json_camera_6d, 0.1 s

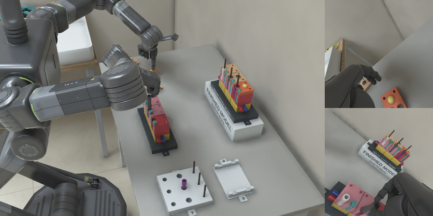R -47 -47 1319, 3 73 68, 96 -21 18, 5, tips 15 31 124, 16 59 126, 6 44 66, -10 42 59, -21 41 53. L -50 -212 1649, 1 74 67, 23 66 -72, 72, tips 15 -3 124, 24 -90 126, 7 -90 125, -10 -40 66, -22 -39 59. Base. Camera 1037, -1 -73 -68
{"right": {"position": [-0.047, -0.047, 1.319], "rotation": [-0.277, -0.652, 0.705, 0.960, -0.210, 0.182], "gripper": 0.005, "thumb": [0.015, 0.031, 0.124], "index": [0.016, 0.059, 0.126], "middle": [0.006, 0.044, 0.066], "ring": [-0.010, 0.042, 0.059], "little": [-0.021, 0.041, 0.053]}, "left": {"position": [-0.050, -0.212, 1.649], "rotation": [0.974, -0.158, 0.163, 0.227, 0.656, -0.720], "gripper": 0.072, "thumb": [0.015, -0.003, 0.124], "index": [0.024, -0.090, 0.126], "middle": [0.007, -0.090, 0.125], "ring": [-0.010, -0.040, 0.066], "little": [-0.022, -0.039, 0.059]}, "base": [0.000, 0.000, 0.000]}

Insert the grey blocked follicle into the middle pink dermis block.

{"right": {"position": [-0.047, -0.045, 1.322], "rotation": [-0.277, -0.650, 0.708, 0.960, -0.216, 0.177], "gripper": 0.000, "thumb": [0.017, 0.036, 0.123], "index": [0.017, 0.053, 0.125], "middle": [0.006, 0.044, 0.065], "ring": [-0.010, 0.042, 0.058], "little": [-0.021, 0.041, 0.053]}, "left": {"position": [-0.050, -0.212, 1.649], "rotation": [0.974, -0.157, 0.161, 0.225, 0.657, -0.719], "gripper": 0.072, "thumb": [0.015, -0.003, 0.124], "index": [0.024, -0.090, 0.126], "middle": [0.007, -0.090, 0.125], "ring": [-0.010, -0.040, 0.066], "little": [-0.021, -0.040, 0.058]}, "base": [0.000, 0.000, 0.000]}
